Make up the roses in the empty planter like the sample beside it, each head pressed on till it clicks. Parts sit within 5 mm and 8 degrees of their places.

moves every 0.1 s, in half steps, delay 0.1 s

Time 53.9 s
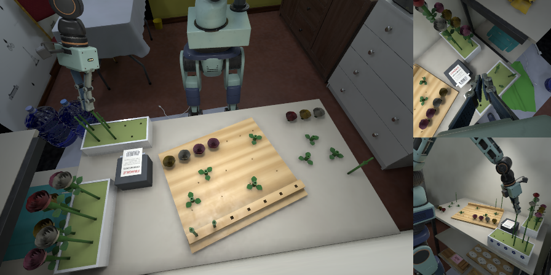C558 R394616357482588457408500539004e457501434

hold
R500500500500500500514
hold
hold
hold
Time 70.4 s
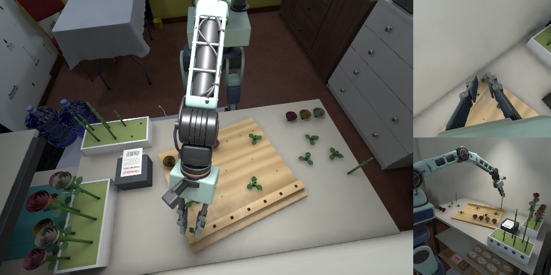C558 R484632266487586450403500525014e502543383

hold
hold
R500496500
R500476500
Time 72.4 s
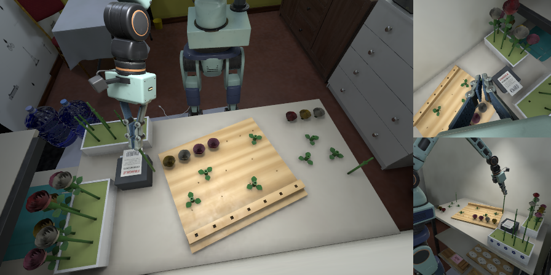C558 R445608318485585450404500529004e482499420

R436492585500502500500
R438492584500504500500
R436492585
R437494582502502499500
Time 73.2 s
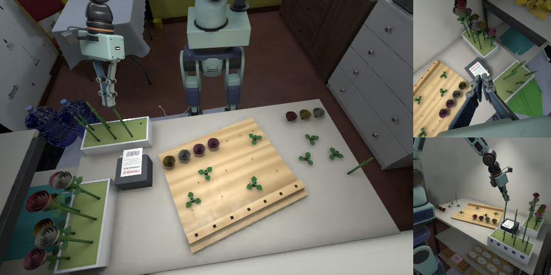C558 R418606354483585451405500532004e469492444

R488540515
R499526503
R500508500
hold
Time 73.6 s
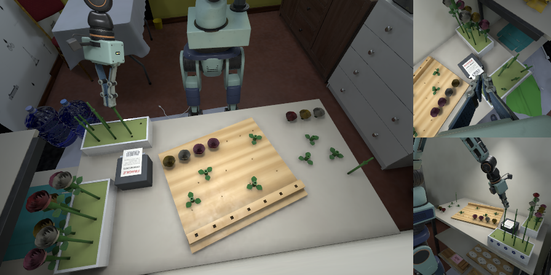C558 R414614359483586451405500532004e464494444

hold
R491514505
R484528510
R487530506
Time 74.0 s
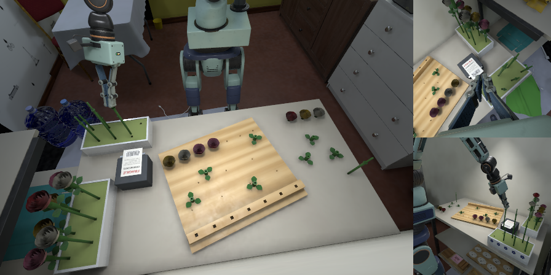C558 R413616360483586451405500532004e461495444

R495522504
R501518502
R500516500
hold
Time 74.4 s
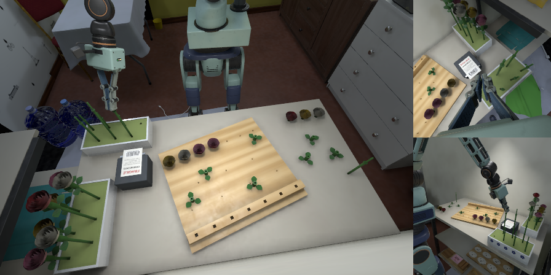C558 R412621361483586451405500532004e458497444

hold
hold
hold
R500514500
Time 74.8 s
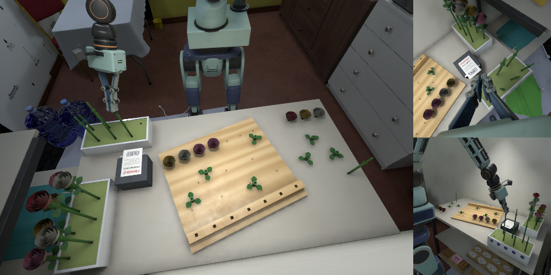C558 R412622361483586451405500532004e457497444

R500528500
R500534500
R500530500
R502522499
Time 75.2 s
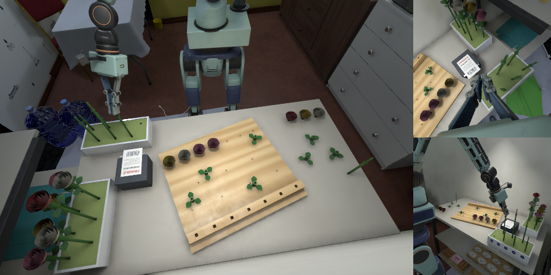C558 R412627361483586451405500532004e453500443

R500512500
R500506500
hold
hold
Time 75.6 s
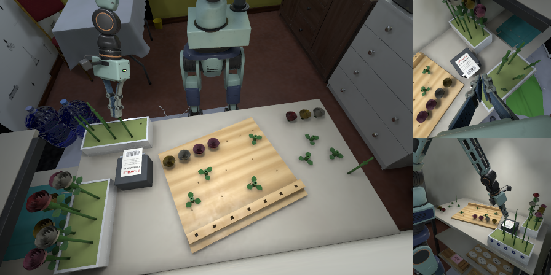C558 R412630361483586451405500532004e450502443

R500500500500500500514
hold
hold
hold
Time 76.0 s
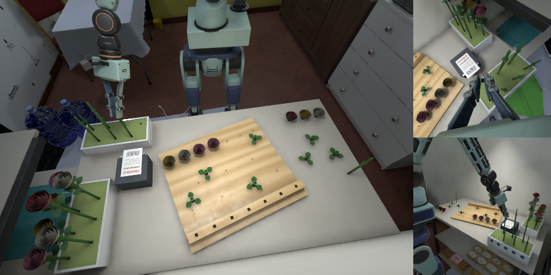C558 R412630361483586451405500532018e450502443

R501496502
R501474502
R504450501500500500510
R528438495
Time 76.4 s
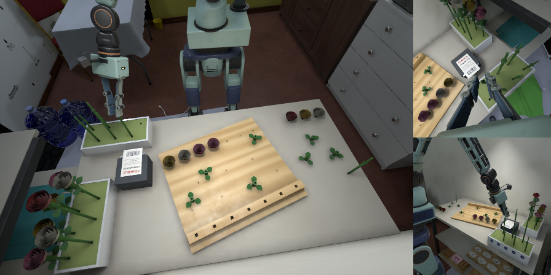C558 R412625361483586451405500532021e454499444

R553440489
R581460483500496500500
R601480481502494499500
R609496478502492499500
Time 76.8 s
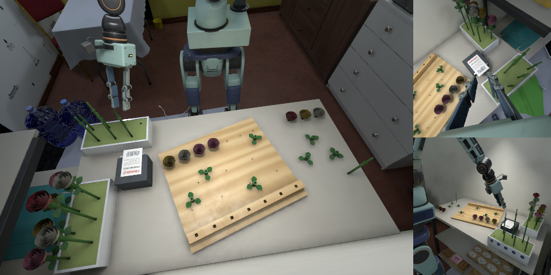C558 R428615358484586451405500530030e470492444

R611502478502490499500
R609504478502488499500
R609504478502486499500
R611506478501486497500
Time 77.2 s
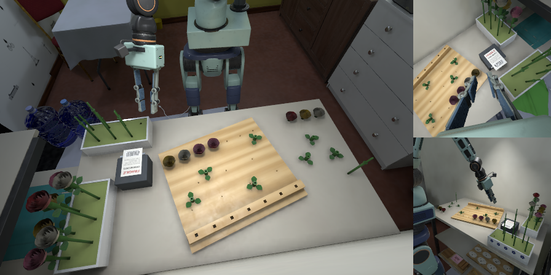C558 R449616354488586451403499523030e478490442

R609508480501484497500
R609508480502484499500
R607508479502486499500
R611508478502484499500
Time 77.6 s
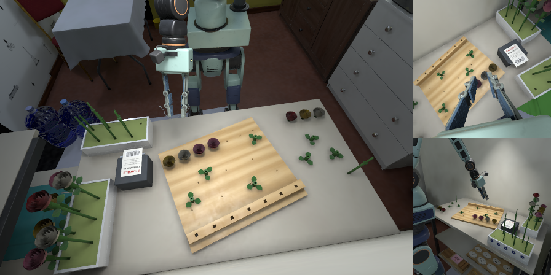C558 R476618349494587451401500511030e490489438

R611508478502484499500
R611506480502484499500
R611506480502484499500
R611508480502484499500
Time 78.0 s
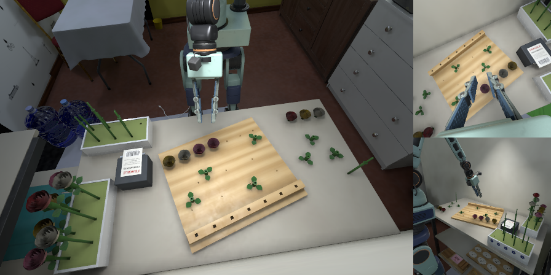C558 R499619344500588452400500500030e502491433

R611508480502484499500
R611508480502484499500
R611508480502484499500
R611506480502484499500
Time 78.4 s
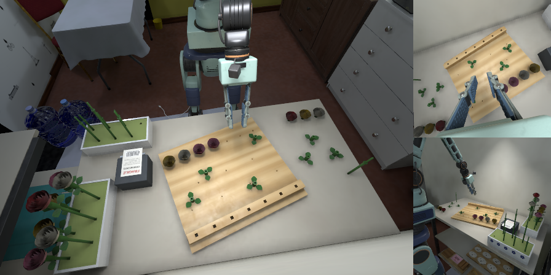C558 R523621340506589454401500488030e514494430

R607506481500484500500
R607508481500484500500
R607508481502486499500
R609508480502486499500e557528487
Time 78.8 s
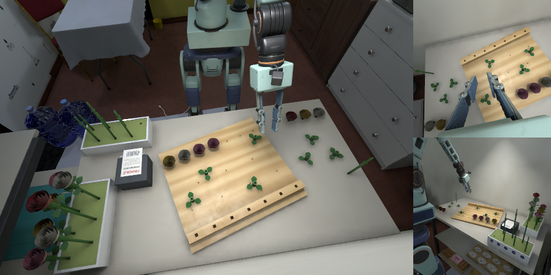C558 R547623336511589456403500477030e526499426

R607508481502484499500e554530486
R606508481500484500500e547532484
R607508481500486500500e546534485
R607508481502486499500e545538483
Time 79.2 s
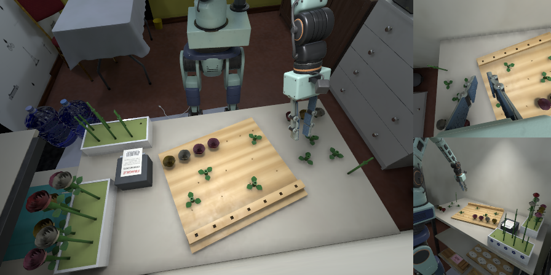C558 R571625331515590459406500466030e538506423

R607508481502484499500e542540482
R605508480499484498500e542544482
R607508481499486498500
R606510481500486500500
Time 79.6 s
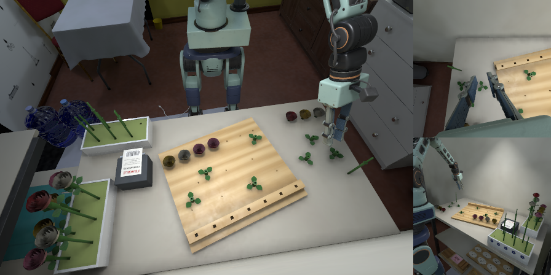C558 R592626327519590461410500456030e546513420

R606512481500488500500
R605516480499490498500
R605520480499492498500
R595528481
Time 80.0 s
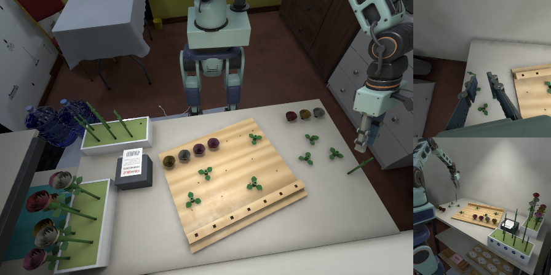C558 R615629323522591464414500449030e556528416

R581534483499498498500
R551540489499498498500
R521540495
R504524499
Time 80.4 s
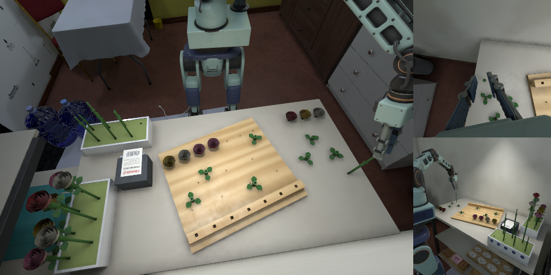C558 R630637321522591465415500447030e563546411

hold
R499498498
hold
R500504500
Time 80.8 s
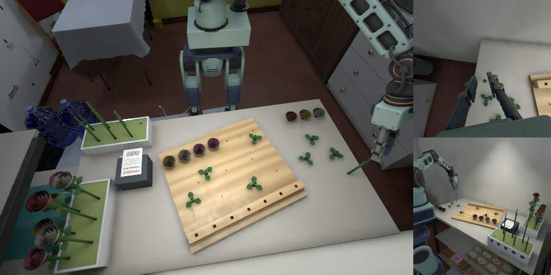C558 R630639320523591464415501447030e563548411

R497526503
R496548506
R497552503
R500538500
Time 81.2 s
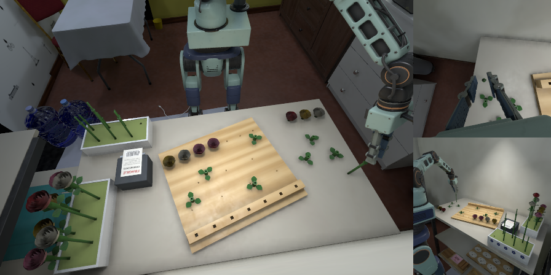C558 R629647321523591464415500447030e564551410

R500524500
R500514500
hold
R500502500
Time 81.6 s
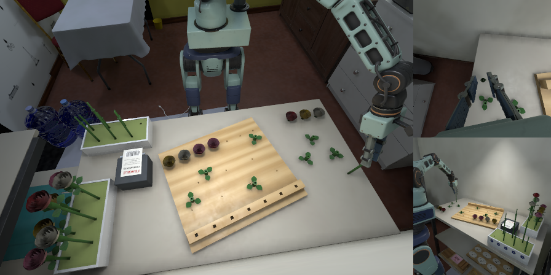C558 R629651321523591464415500447030e564553410

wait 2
R500498500500500500470
hold
R500500500
hold
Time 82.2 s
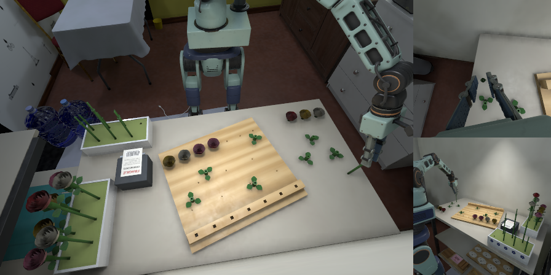C558 R629651321523591464415501447022e564553410

hold
hold
hold
hold
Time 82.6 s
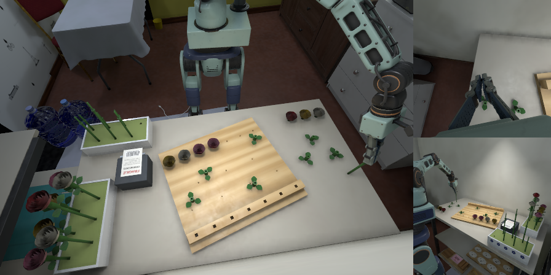C558 R629651321523591464415500447004e564553410

R496488501
R491464503
R469450508
R434454518500502500500
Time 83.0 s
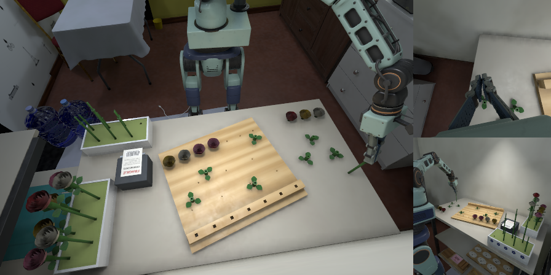C558 R628648321523590464415501447004e564550410

R406464523500504500500
R399472525503506501500
R398480528503508503500
R396486529503510501500
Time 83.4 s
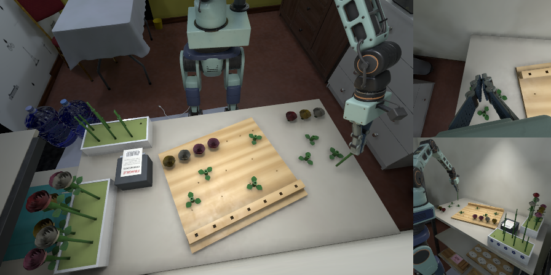C558 R608639327522590463413501450004e553525415

R394488529501512502500
R391488528501512502500
R393488527503514501500
R393490527503514501500
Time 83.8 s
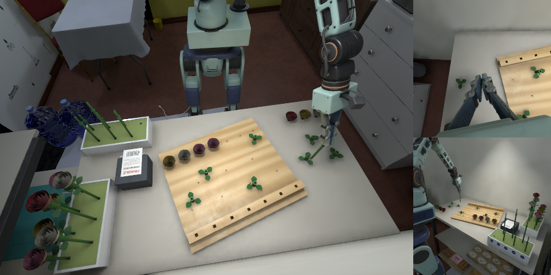C558 R587636332519590461410501457004e545515418

R395490527501514502500
R393490527501514502500
R395488527503514501500
R393490525503514501500
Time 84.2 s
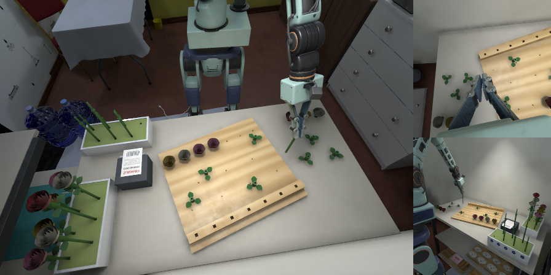C558 R561633339514590460405501468004e530503422

R393490527501514502500
R395490527501512502500
R395488527500512500500
R393490527500514500500
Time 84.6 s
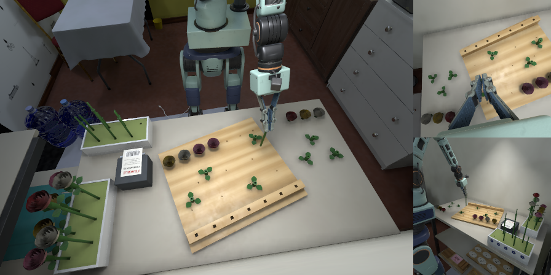C558 R538631345510591459403500477004e517497425

R393490527503514501500
R395490527503514501500
R393490527500514500500
R391488528500514500500
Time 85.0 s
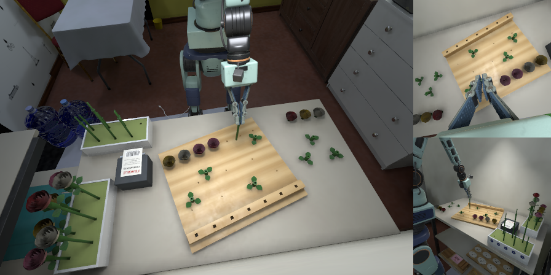C558 R518629351506591458401500486004e507493428

R393488527501514502500
R391490528501514502500
R391490528500514500500
R391490528502514499500
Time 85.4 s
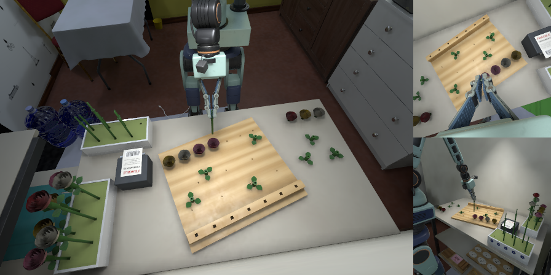C558 R494626357501591458400500496004e494490434

R389490529500514500500
R389490529500514500500
R390490531501514502500e465498529
R392490530501514502500e472498524
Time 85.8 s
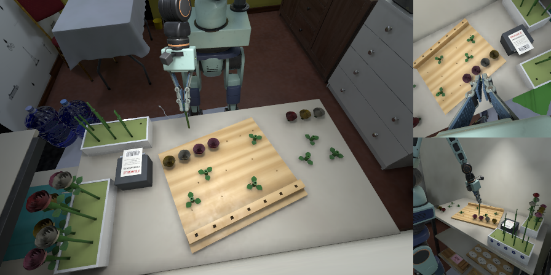C558 R471624363498591458400501506004e481489442

R391490528501514502500e469500521
R389492529500512500500e467504520
R390496531500510500500e461508517
R392498530501508502500
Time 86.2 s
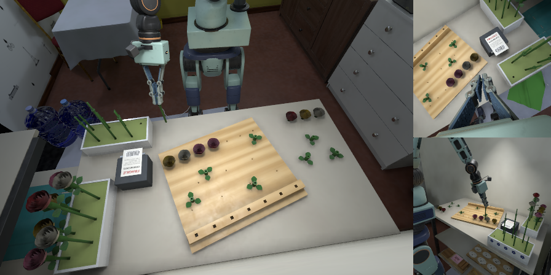C558 R447622369494591459401500516004e474489447

R396504529501506502500
R405516525500506500500
R430528519
R463538510
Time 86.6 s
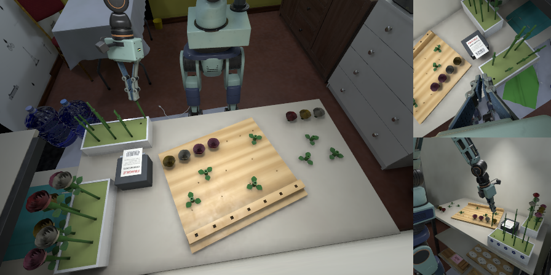C558 R425623375492591459402501520004e463493449

R488532502
R497516499
hold
R503500501
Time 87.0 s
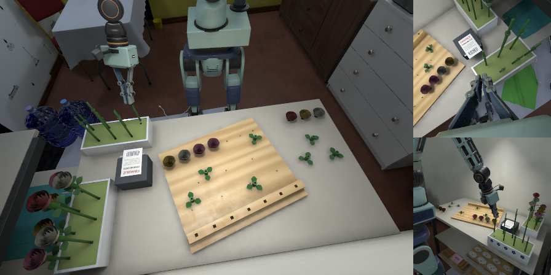C558 R420629376491591459402500521004e456496449

hold
R494508502
R485522507
R484528508
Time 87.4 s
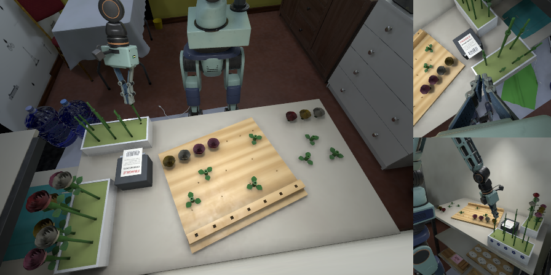C558 R420630376491591459402500521004e455497449

R491524503
R498520501
R502518499
R502514499
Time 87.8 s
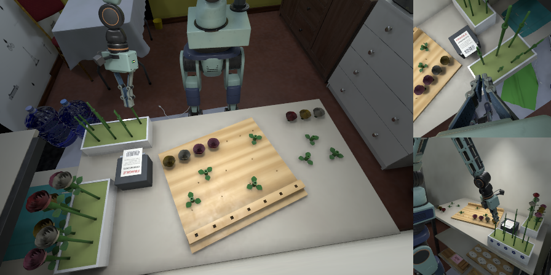C558 R418636377491591459402500521004e449501448

hold
hold
hold
R500514500
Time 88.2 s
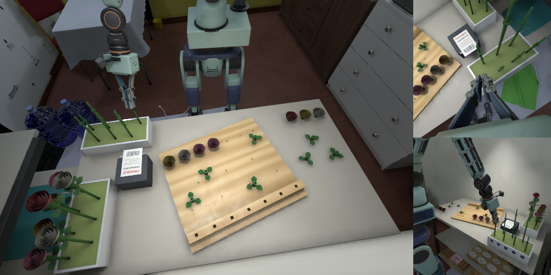C558 R418637377491591459402500521004e448501448

R500528500
R500532500
R500528500
R500522500
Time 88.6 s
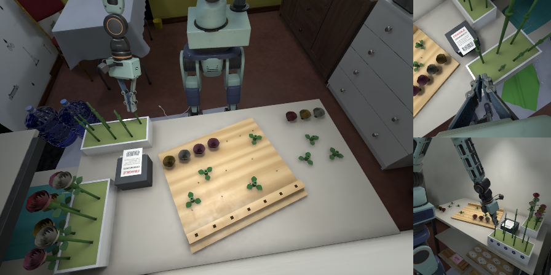C558 R418643377492591459402500521004e444504447

R500514500
R500506500
hold
hold
R500500500500500500514
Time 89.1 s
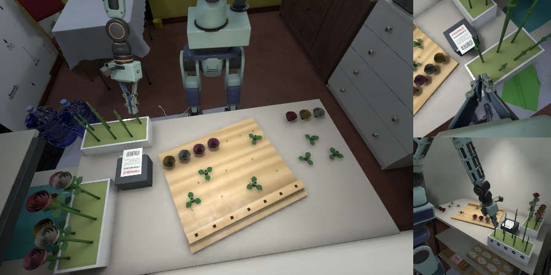C558 R418645377491591459402500521004e442506447

hold
hold
hold
hold
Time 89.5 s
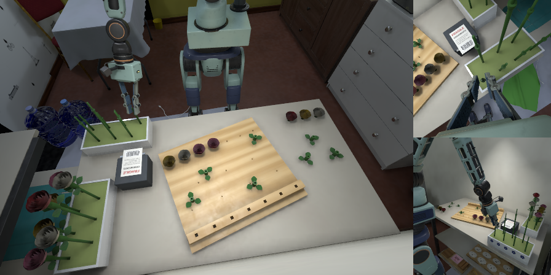C558 R418645377491591459402500521020e442506447

hold
R500488500
R501464502
R513444500500500500510
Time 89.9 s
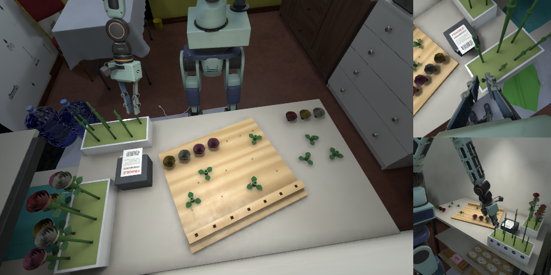C558 R418643377491591459402500521020e445504447

R532434496
R558448491502500499500
R586478486506498498500
R600504483508498497500
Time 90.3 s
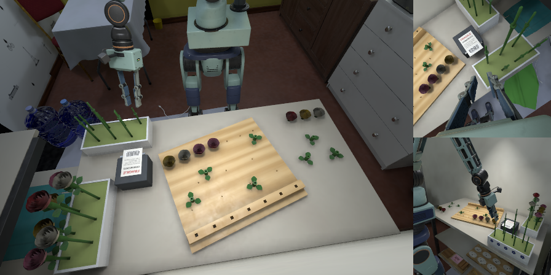C558 R425632376491591459402500521030e456497448

R604514484509498497500
R605518486512498498500
R605520486512498498500
R604520484512496498500
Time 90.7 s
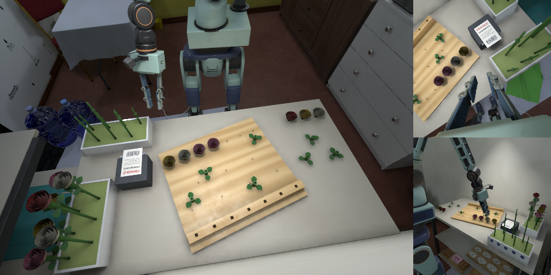C558 R450635373493594467402500520030e474493435

R602520485512496498500
R605520486514498497500
R607520485512498498500
R606520483512496498500
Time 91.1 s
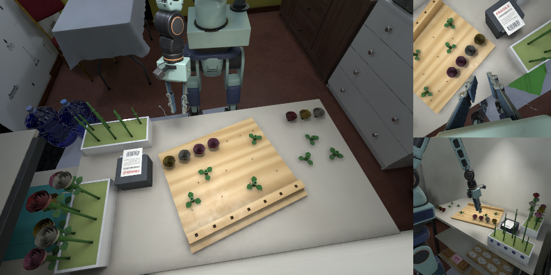C558 R472639370495597475402500519030e492495425

R604520484511496496500
R605520486511496496500
R603520487512496498500
R605520486512498498500
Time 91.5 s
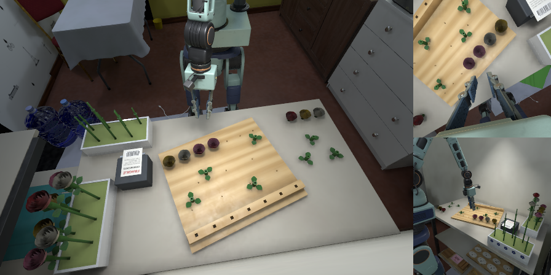C558 R494643367498599484401500516030e508499419

R603520487512498498500
R603520487511498496500
R603520487509498497500
R602522485509498497500
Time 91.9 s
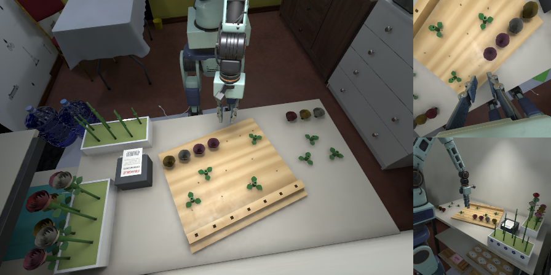C558 R517648364499600493401500515030e522505415

R601526485509498497500
R591536488508498497500
R577546491504498499500e552546480
R556550492
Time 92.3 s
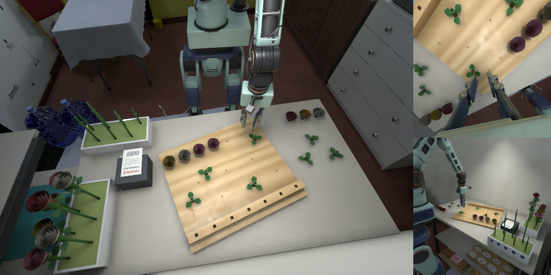C558 R536653361500600499401500514030e531512411

R526546496
R506532498
R500514500
hold
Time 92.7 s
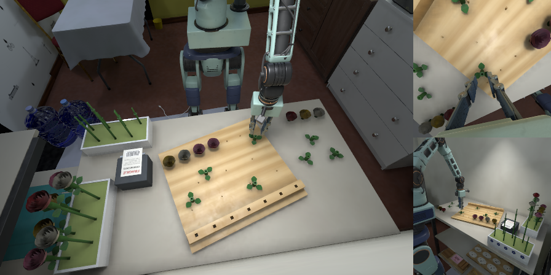C558 R543663360500600500401500513030e537520407

hold
hold
hold
R497514499
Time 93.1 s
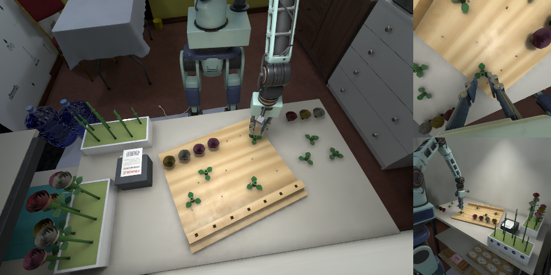C558 R543663360500600500401500513030e537520407

R497528497
R497536499
R500534500
R501524502
